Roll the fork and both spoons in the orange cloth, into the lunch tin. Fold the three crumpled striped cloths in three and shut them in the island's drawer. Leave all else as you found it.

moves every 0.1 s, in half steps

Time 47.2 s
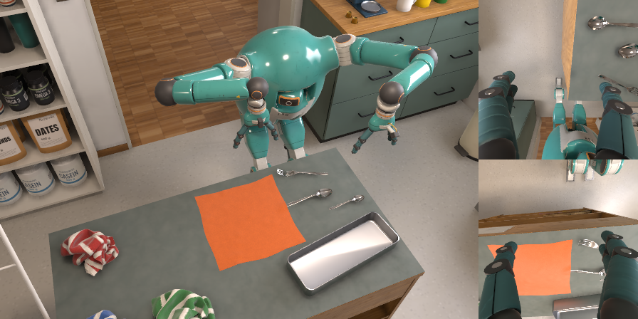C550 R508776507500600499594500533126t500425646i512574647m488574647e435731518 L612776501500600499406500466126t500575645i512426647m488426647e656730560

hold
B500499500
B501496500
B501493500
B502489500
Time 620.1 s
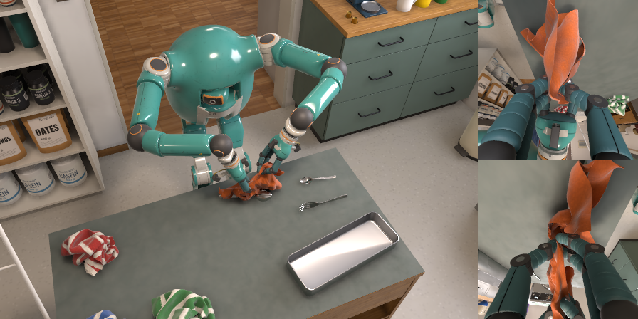C550 R499798468535594499467513593000t500493646i512504647m488503646e409760494 L512783476451585480533497406000t500507644i512499647m488498647e575738552

R460500463498500502500 L461500465
R462500463 L463500464498500500500
R462500463 L462500463496500499500
R465500466 L465498464
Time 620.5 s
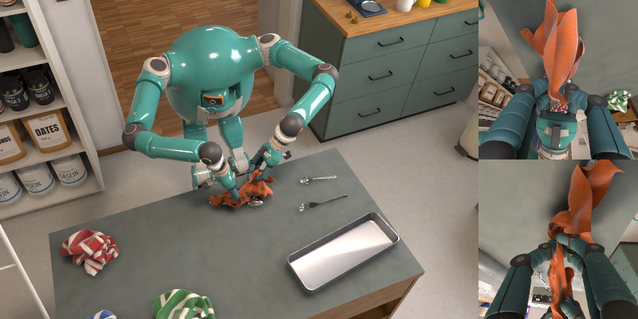C550 R492798461534594499466514593000t500493646i512504647m488503646e406760494 L505783469451585479533496406000t500507644i512499647m488498647e568739547

R477500478 L477498478
hold
hold
hold
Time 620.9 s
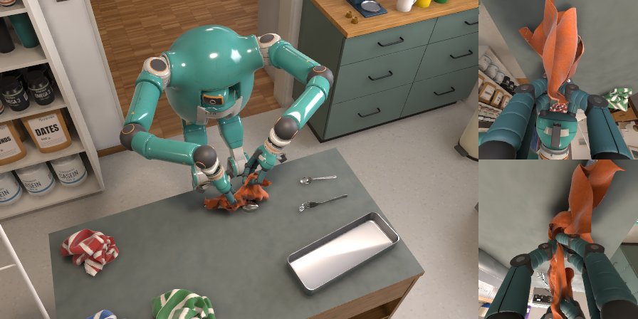C550 R489798458534594499466514593000t500493646i512504647m488503646e405760494 L502783466452585479533495406000t500507644i512499647m488498647e564739544

hold
hold
R500502498
R500504498
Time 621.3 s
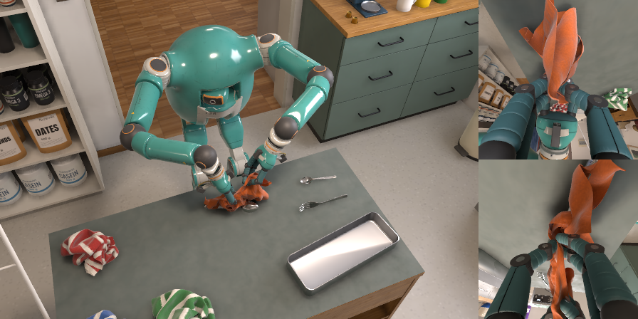C550 R489798458534594499466514593000t500493646i512504647m488503646e405760494 L502783466452585479533495406000t500507644i512499647m488498647e565739544

hold
hold
hold
hold
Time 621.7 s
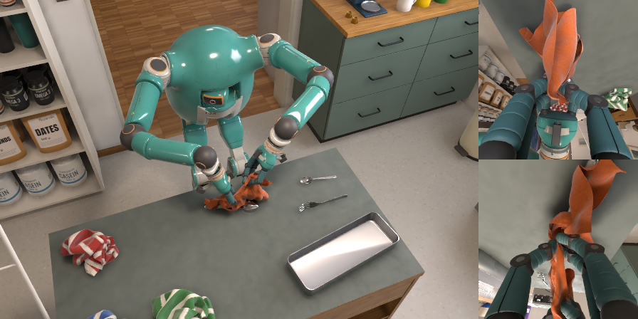C550 R489798458534594499466514593000t500493646i512504647m488503646e405760494 L502783466452585479533495406000t500507644i512499647m488498647e565739545

hold
hold
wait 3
L499508516505496505500e517498513
L497516535508492509500
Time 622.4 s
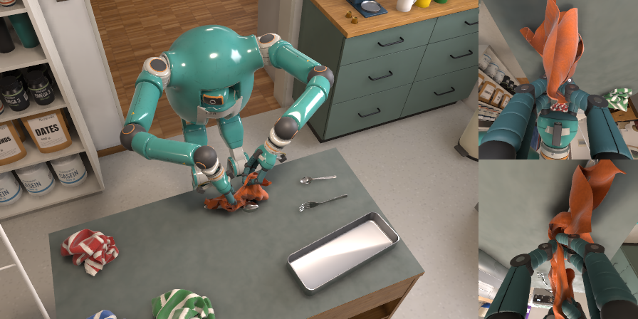C550 R489798458534594499466514593000t500493646i512504647m488503646e405760494 L501784468450584479535498406000t500507644i512499647m488498647e568739546

L497522537508490511500
L494524534511490512500
L492530530508490511500
R497502496500502502500 L489532527506490509500
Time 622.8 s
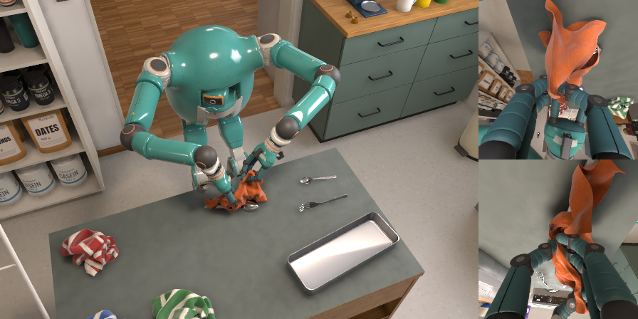C550 R489798458534594499466514593000t500493646i512505647m488504646e405760494 L500788474445581480541505409000t500507644i512499647m488499647e572741549

Rt500534476 L488536525506492509500
L486538521508494509500
L491528514505496505500
hold
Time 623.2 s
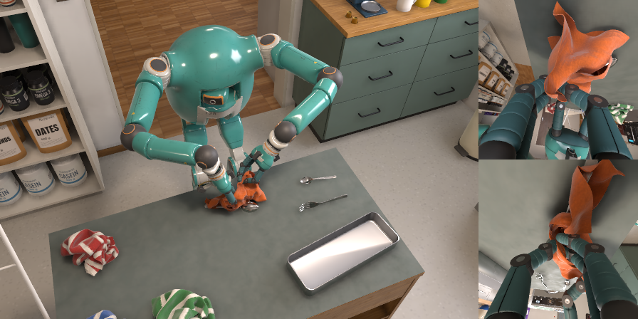C550 R489799458533594499466513593000t500494646i512505647m488505646e405760494 L497795477442578478546510412000t500507644i512499647m488499647e575744551

R498496492500502498500 L500506508
hold
hold
hold
hold
